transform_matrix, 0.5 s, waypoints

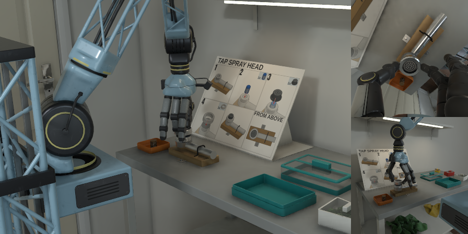R 539 219 96, 0 0 -100, -80 -60 0, 53, tips 0 -38 176, 30 94 176, 0 38 178, -30 95 176. Camera -428 -1311 628, 51 82 -27, 84 -54 -5
matrix: 0.599 -0.801 -0.002 0.539 -0.801 -0.599 0.001 0.219 -0.001 0.001 -1.000 0.096; gripper: 0.053; thumb: 0.000 -0.038 0.176; index: 0.030 0.094 0.176; middle: 0.000 0.038 0.178; ring: -0.030 0.095 0.176

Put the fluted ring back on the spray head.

matrix: 0.599 -0.801 0.001 0.540 -0.801 -0.599 0.001 0.220 0.000 -0.001 -1.000 0.083; gripper: 0.038; thumb: 0.000 -0.027 0.174; index: 0.030 0.094 0.177; middle: 0.000 0.022 0.175
